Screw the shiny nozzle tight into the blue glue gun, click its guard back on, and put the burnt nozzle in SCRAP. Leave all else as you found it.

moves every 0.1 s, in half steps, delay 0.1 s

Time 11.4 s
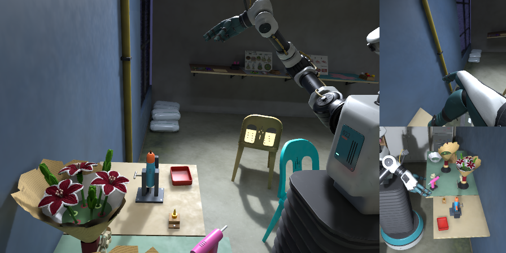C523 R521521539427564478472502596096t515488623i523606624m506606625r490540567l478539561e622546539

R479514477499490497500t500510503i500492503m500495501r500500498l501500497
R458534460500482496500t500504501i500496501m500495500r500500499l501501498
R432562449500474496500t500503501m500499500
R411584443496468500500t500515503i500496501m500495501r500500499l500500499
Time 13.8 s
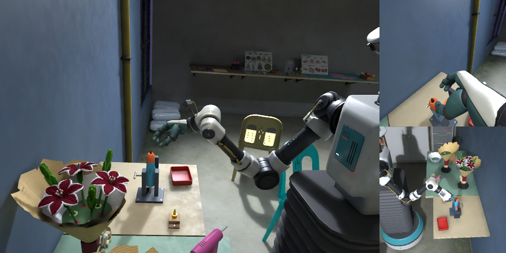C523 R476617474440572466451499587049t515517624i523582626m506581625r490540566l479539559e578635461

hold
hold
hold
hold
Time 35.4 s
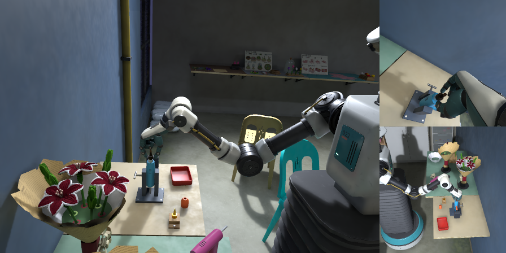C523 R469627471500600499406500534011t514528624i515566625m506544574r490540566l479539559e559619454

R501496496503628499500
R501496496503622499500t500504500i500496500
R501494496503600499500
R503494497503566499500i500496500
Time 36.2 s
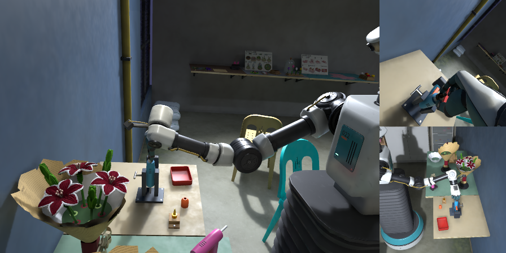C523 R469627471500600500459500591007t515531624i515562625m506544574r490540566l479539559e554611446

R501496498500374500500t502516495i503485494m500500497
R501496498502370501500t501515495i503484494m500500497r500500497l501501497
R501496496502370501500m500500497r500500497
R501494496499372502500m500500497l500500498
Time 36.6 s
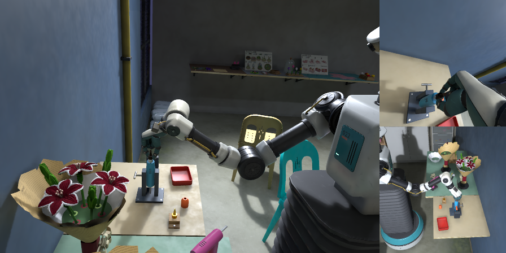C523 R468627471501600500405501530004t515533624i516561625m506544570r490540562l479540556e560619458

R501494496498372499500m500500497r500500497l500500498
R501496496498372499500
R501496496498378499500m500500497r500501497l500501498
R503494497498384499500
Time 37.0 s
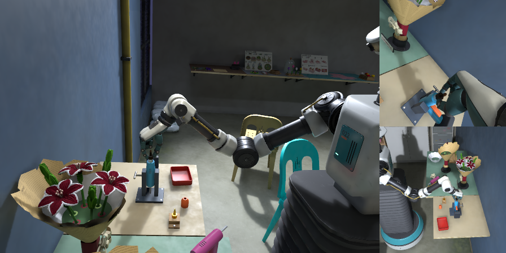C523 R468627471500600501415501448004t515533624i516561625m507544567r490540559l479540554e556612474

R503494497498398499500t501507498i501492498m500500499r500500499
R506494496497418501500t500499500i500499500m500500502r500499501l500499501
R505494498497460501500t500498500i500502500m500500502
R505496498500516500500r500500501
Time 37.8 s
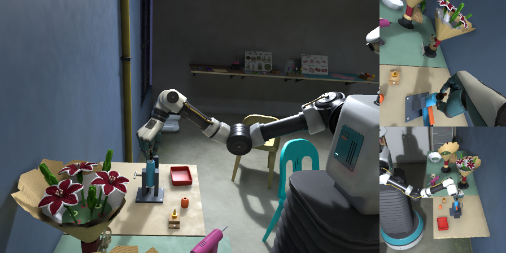C523 R468627471500600500425500434008t514531624i516564625m507544567r490540559l478539553e556613474

R501496496500628500500
R503498497502628501500
R503498497502626501500
R503496497502628501500
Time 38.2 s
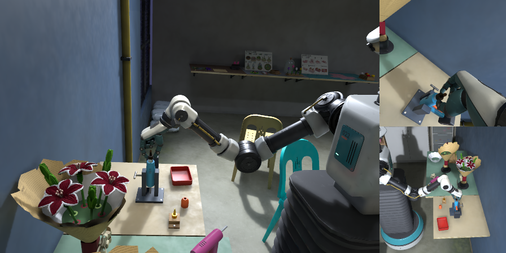C523 R468627471500600499401500513008t514531624i516564625m507544567r490540559l478539553e560619458

R503496497503630499500
R501496496503628499500
R501496496503620499500t501503501i500497501m500499507r500500507l501500506
R501494496503600499500
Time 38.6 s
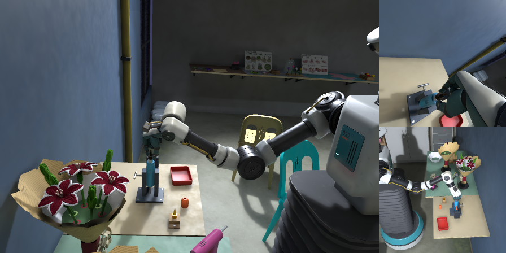C523 R468627471500600499446501584008t514531624i516564625m507544567r490540559l478539554e554610446

R503494499503566499500t501499500i500496500
R503496499502506501500t501504499i500496499
R504496500500450500500t501511497i501490497m500501499r500501498l500500499
R504496500500408500500t502518494i502484494m500500497r500500497l500500497
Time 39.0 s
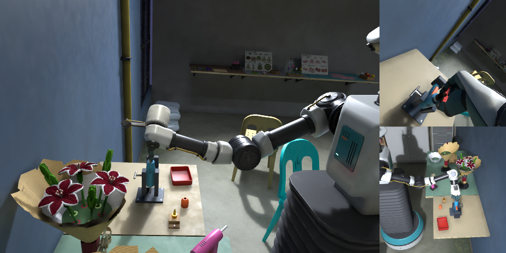C523 R468627471500600500472500596006t515531624i516562626m507543574r490540566l479539559e552607445

R503496499500388500500t501518494i503483494m500500497r500500497
R503496499500376500500i503482493m500500497r500500497l501500497
R503496499500370500500m500500497r500500497
R501496498500370500500m500500497r500500497l501501498
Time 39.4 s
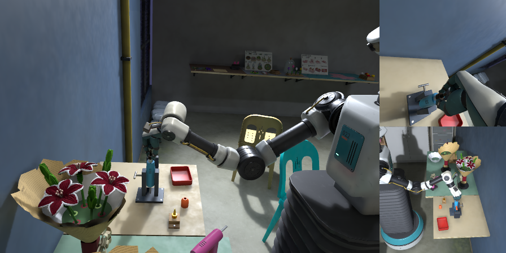C523 R468627471500600500414500551004t516533624i515561625m507544570r490540562l479539556e559618454

R501494498500372500500m500500497r500500497l500500498
R503494499498370499500
R503496499498370499500t499517494m500500497r500501497l500500498
R503494499497376501500
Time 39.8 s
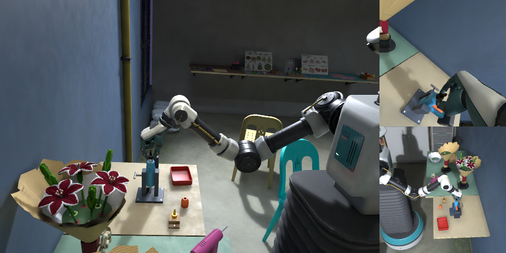C523 R468627471501600501405501467004t516533624i515561625m507544567r490540559l479540554e558615471

R503494499497384501500m500500497l500501498
R503494499497398501500t500509498i502491498m500500499l500501500
R503494499498416499500t501500500i500499500m500500502r500499501l500500501
R503494497498442499500t501498500i500502500m500500502
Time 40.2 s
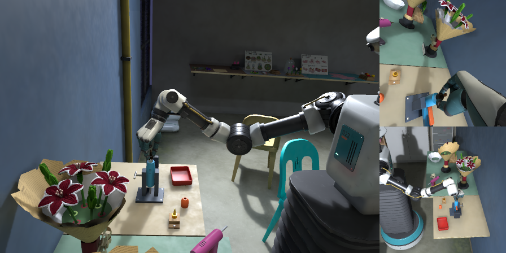C523 R468627471500600501452501412005t515533624i516562626m507544564r491541557l478541552e549599475

Rt500496500i499503500
hold
R504496500500498500500i500502500
R504496500m500500502r500500502l500500502
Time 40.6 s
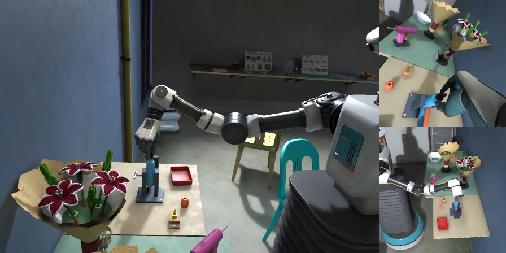C523 R468626471500600500470500405010t516529624i515565626m507544566r491540558l478540553e547594475

R503496499500500500500t499499500r500499503
R503496497500506500500r499501505
R503496499500532500500m499500502r500500504l500500502
R503496499500562500500
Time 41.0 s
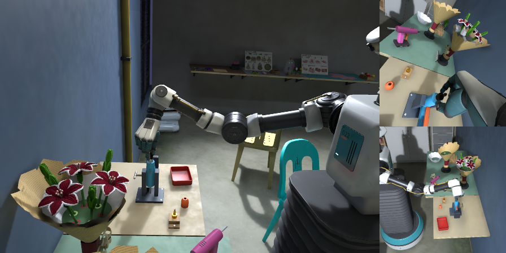C523 R468626471500600500467500406011t515528624i515566626m507544568r490540562l478540555e548597475

R503496497502590501500m499500502r500500502l500500502
R504496495502608501500m500500502r500500502l500500502
R504498495500620500500m500500502
R503496497499626502500m500500502
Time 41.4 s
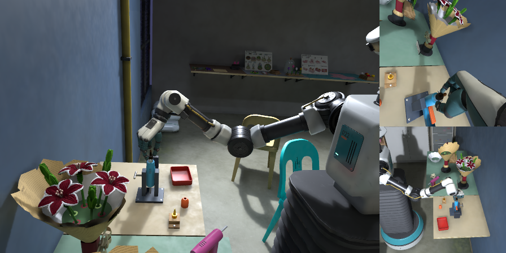C523 R468627471501600501418501442011t515528624i515566626m506543570r490540565l478540557e557614472

R501496496499628502500m500500502l501499502
R501496496502626501500m500500502
R503496497503626499500m500500502
R503496497503628499500m500500502
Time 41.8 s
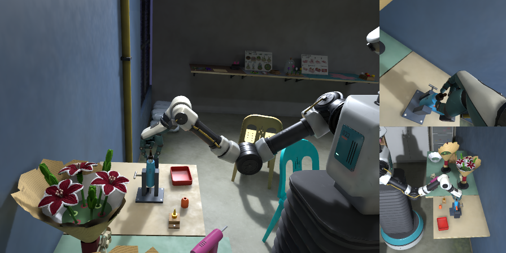C523 R468627471500600499403500524011t515528624i515566626m506543573r490540566l479539559e559619456

R501496496503628499500
R501496496503626499500t500501500i500498500
R501496496503610499500t500505500i500494500
R503494497502588501500i500494500
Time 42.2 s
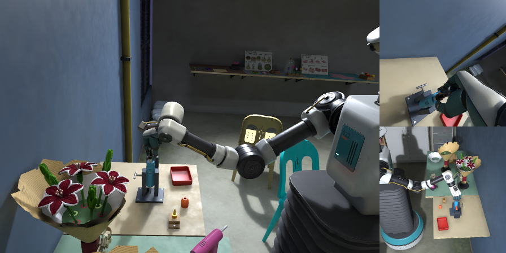C523 R468627471500600500454500589010t515529624i515565626m506543574r490540566l479539560e553608445

R503494499502538501500t500505500i501493500
R504496500500478500500i501495498
R504498500498426499500t501509497i502489496m500500498r500501498l500500498
R503496499500396500500t502516494i503483493m500500497r500500497
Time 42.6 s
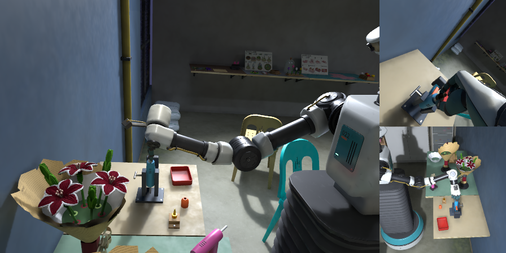C523 R468627471500600500466500594006t515531625i516562626m506543574r490540566l479539560e553609445

R503496499500380500500t501517494i502482494m500500497l501500497
R501496498500372500500m500500497r500500497
R501494498500372500500i503482494m500500497r500500497l501501497
R503494497500374500500m500500497
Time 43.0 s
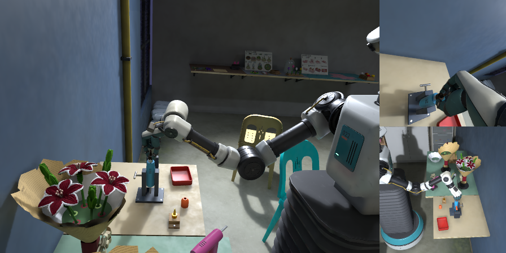C523 R468627471501600500409501541004t516533624i515561626m506543570r491540562l479539556e559619456

R503496497499372502500m500500497r500500497l500500498
R503496497497372501500m500500497l500500498
R503494497498374499500
R503494499498380499500m500500497r499501498l500501498
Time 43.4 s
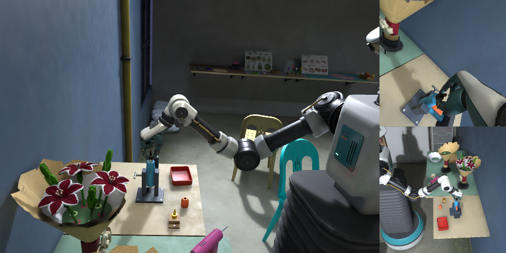C523 R468627471500600501409500458004t515533624i516561626m506544567r491540559l479540553e557614472

R503494499498390499500t501512496i501486495
R503494499498408499500t500504499i500495499m500500501r500500501l501500500
R503494499498434499500t500499500i500501500l500499501
R504494500500486500500t500497500i501504500
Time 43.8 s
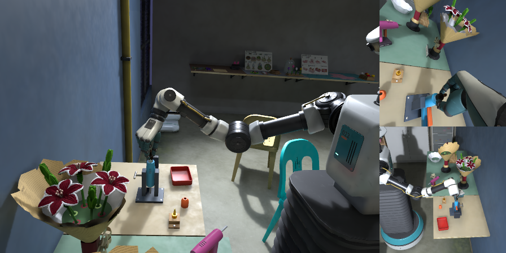C523 R468626471500600500458500409006t515532624i515561626m507543565r490540558l479540552e548598475

R504496500500538500500t499496500i500504500
R507498498500582500500t500497500i500503500
R505496498500606500500t500499500i500503500m500500501l501500501
R504496495500620500500i500501500m500500502r500500502
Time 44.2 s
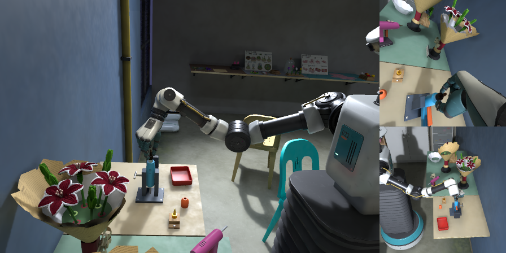C523 R468626471500600500433501426012t515528624i516566626m507544567r491540559l479540553e555610475

R501496496500626500500i499500500m500500505r500500503l500500503
R501498496500628500500m500500505r500500504l500500503
R501498496502628501500m500500505l500500503
R501498496502628501500m500500502r499501503l500500503
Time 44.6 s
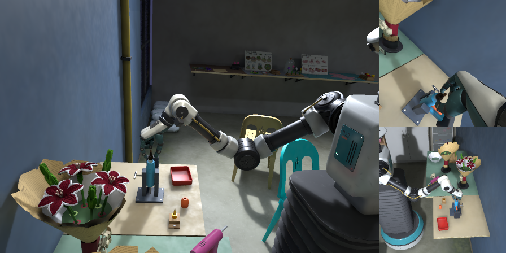C523 R468626471500600499400500501012t515528624i515566626m507543572r491540563l479539556e560619461

R503496497503628499500m500500502r499500502l500500502
R503496497503628499500i500500499r500500502l500500502
R501496496503628499500
R501496496503614499500t500505500i500494500r500500501
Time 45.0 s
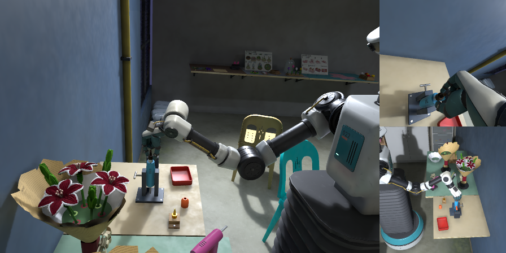C523 R469627471500600499435501576011t515528624i515566625m507543574r490540565l478539559e555612447

R503494497503590499500i500496500
R503494497503542499500i500495500
R503494499500484500500t500501499
R503496499500432500500t501507498i501491498m500500499r500500499l500500499
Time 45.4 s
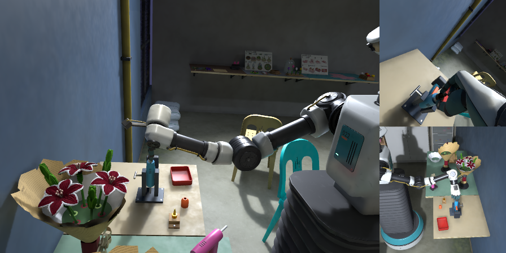C523 R468626470500600500478500597007t515531625i515563626m507543574r490540566l478539560e551605444

R504496500500398500500t502513496i503485495m500500497r500500497l501500497
R503496499500380500500t502517495i503482494
R503496499500372500500t501516495m500500497r500500497
R501496498500370500500i503482494m500500497r500500497l501500498
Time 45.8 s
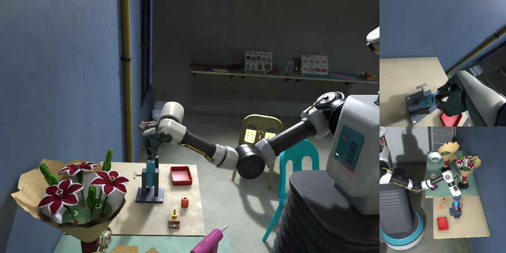C523 R468626471501600500421501562004t516533624i516561626m507543572r490540563l479539557e558617452

R501496498500372500500m500500497l501500498
R501496498499372502500m500500497r500500497l500500498
R503496497497372501500m500500497r500500497l500500498
R503496497498372499500
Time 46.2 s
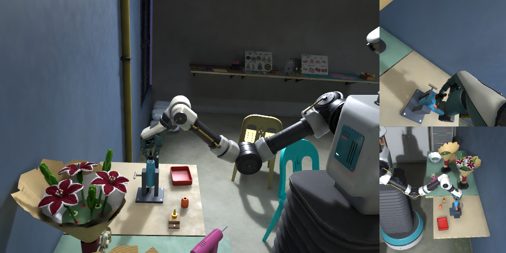C523 R468626471500600501402500480004t516533624i517561626m507544568r490540560l479540555e558617469

R503496497498378499500m500500497r500501498l500501498
R503496497498388499500t500513496i501486495
R503496497498406499500t500505499i500495499m499500500r499500500l501500500
R503496499498426499500t500499500i500501500m500500502r500499501l500499501
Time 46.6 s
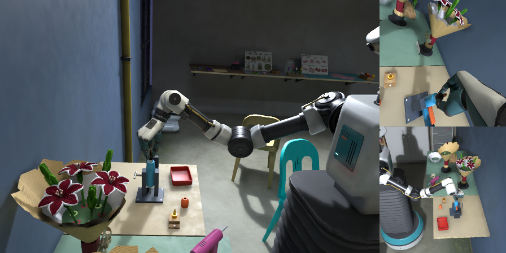C523 R468626471500600501446501416005t516533624i516561626m507544565r490540558l479540552e550602475

R503496499498456499500t500497500i501503500
R505496498500480500500t500496500i501504500
Ri500503500
Rt500499500m500500502r500500502l501500502
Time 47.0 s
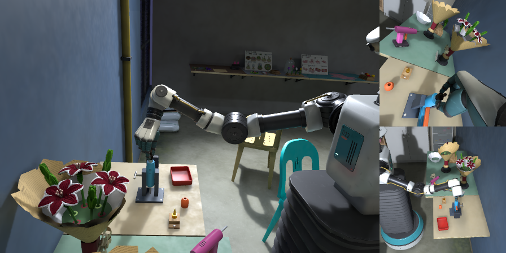C523 R468626471500600500470500405010t516529624i517565626m507544567r490539559l478539553e547594475

R503496499m500500504l500500503
Ri499500499m499500505r500501504l500500503
Rt499500500m499500505r500501504l500500503
R503496499500514500500m500500502
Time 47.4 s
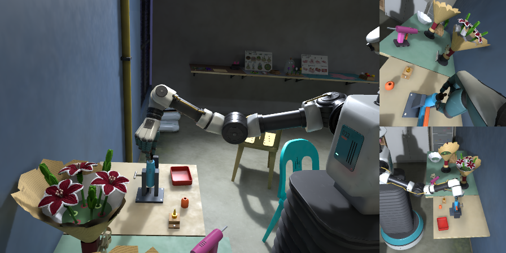C523 R468626471500600500470501405011t516528624i516566626m506543571r490540562l478539556e547594475

R503494499500540500500m500500502r500500502
R504496500500570500500r500500502l500500502
R505496498500594500500
R504498495500610500500
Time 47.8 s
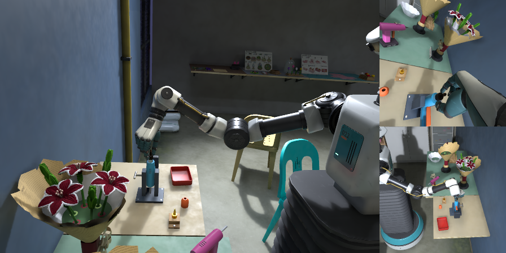C523 R468626471501600501441501419011t515528624i515566625m506543574r491540565l478539559e553607475

R502496494499620502500
R501496496499626502500l501500500
R503496497502628501500
R503496497503628499500
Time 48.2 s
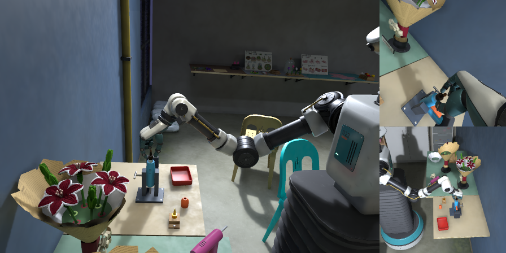C523 R468626471500600499401500487011t515528624i515566625m506543574r490540566l479539560e560619463

R503496497503628499500
R501496496503630499500
R501496496503628499500
R501496496503624499500t500505500i500496500
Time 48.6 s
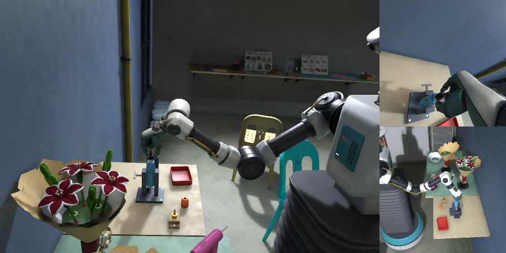C523 R469626471500600499426501568011t515528624i515566625m506543574r491540566l479539560e556614448

R503494497503604499500
R503494499503574499500i500496500
R503494499502518501500t500499500i500496500
R503496499500462500500t501504499i500497499
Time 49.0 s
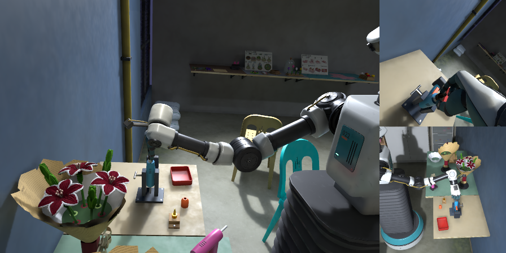C523 R468626470500600500479500598007t514531625i516563625m506543574r491540566l479539560e550603444

R503498499500414500500t502511497i501491497m500500498r500500498l500500498
R503496499500390500500t502517495i502486495m500500497r500500497
R503496499500376500500t501518494i502485495m500500497l501500497
R503496499500372500500m500500497r500500497
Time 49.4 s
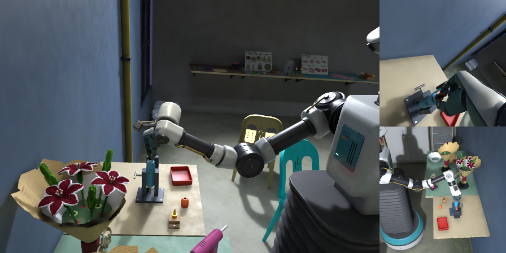C523 R468626471500600500430501571005t515533624i515562625m506544572r491540564l479539558e557616450

R501496498499370502500i503484495m500500497r500500497l501500498
R501496498499374502500m500500497l500500498
R501496498500372500500m500500497r499500497l500500498
R501496496498370499500
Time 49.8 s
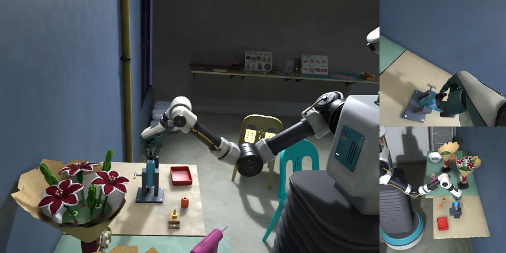C523 R468626471500600501400500493004t515533624i516562625m506544568r491540561l479539555e559618466

R501496496498374499500i502484494m500500497r500501497l500500498
R501496496498382499500
R503496497498396499500t501510497i501490497m500500499r500500499
R503496499498414499500t500502500i501499500m500500501r500499501l500500501
